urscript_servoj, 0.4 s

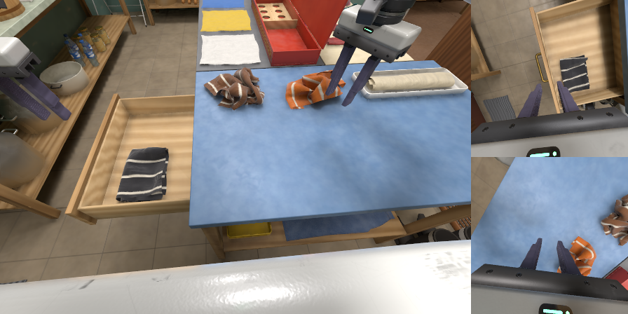R joints 94 49 -82 86 92 -102 -83, 514 -298 937, 0 0 -100, 86 51 0, 40. L joints 100 59 -92 82 93 -93 17, 523 397 924, 7 -1 -100, -11 -99 0, 41. Torso joints 292. Base. Head -5 56. Camera 141 -6 1249, 56 -5 -83, -9 -100 0
servoj([1.6408, 0.8481, -1.4248, 1.4945, 1.6022, -1.7734, -1.4481]) # right
rq_move(176) # right
servoj([1.7377, 1.0354, -1.6070, 1.4326, 1.6239, -1.6204, 0.2932]) # left
rq_move(174) # left
set_torso([0.292])
set_base([0.000, 0.000, 0.0000])
set_head([-0.0874, 0.9767])

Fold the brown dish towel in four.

servoj([1.7282, 0.8903, -1.6219, 1.4173, 1.6044, -1.5036, 0.3908]) # left
rq_move(180) # left
set_base([0.000, 0.000, -0.0004])
